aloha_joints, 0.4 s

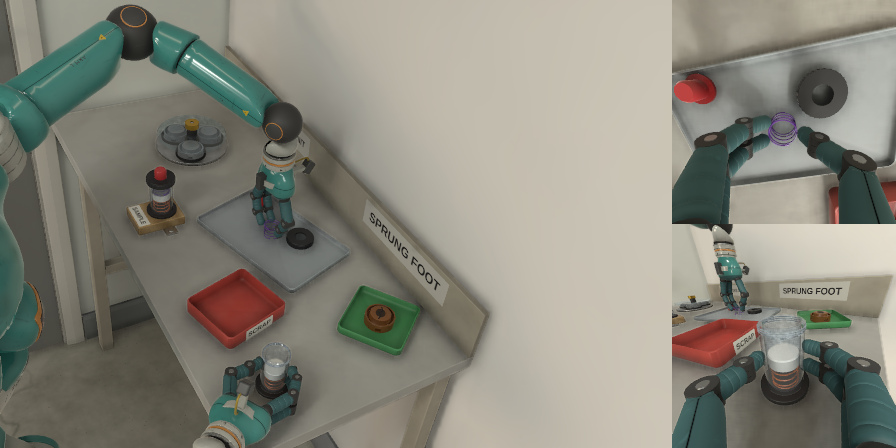R joints 61 63 -59 118 141 11 9, 516 -18 36, 54 83 -14, 84 -54 0, 39, tips 0 -29 145, 12 27 146, -12 27 146. L joints 124 79 -109 91 -73 70 -33, 551 346 34, 0 1 -100, 43 -90 -1, 29, tips 0 23 146, 12 -22 147, -12 -23 147. Torso joints 380. Base. Camera 380 -722 942, 21 74 -63, 98 -17 13
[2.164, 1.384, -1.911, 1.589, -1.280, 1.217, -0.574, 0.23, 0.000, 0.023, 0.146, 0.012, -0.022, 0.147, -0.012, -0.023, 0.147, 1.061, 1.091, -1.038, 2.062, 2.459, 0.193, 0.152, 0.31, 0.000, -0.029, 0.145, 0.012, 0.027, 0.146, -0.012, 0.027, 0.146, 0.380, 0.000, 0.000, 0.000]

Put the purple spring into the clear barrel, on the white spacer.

[2.164, 1.384, -1.911, 1.588, -1.280, 1.217, -0.574, 0.18, 0.000, 0.022, 0.146, 0.012, -0.019, 0.147, -0.012, -0.017, 0.147, 1.061, 1.091, -1.037, 2.062, 2.459, 0.193, 0.152, 0.19, 0.000, -0.020, 0.143, 0.012, 0.020, 0.145, -0.012, 0.021, 0.145, 0.380, 0.000, 0.000, 0.000]
